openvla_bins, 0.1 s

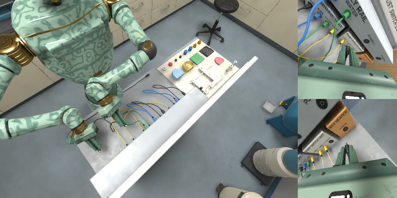R -258 241 717, 45 80 39, -89 45 8, 13. L -131 117 703, 50 81 32, -34 52 -78, 13. Base. Camera 855, 4 -42 -91

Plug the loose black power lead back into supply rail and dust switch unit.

139 130 134 130 124 117 0 127 136 123 123 132 140 0 128 128 128
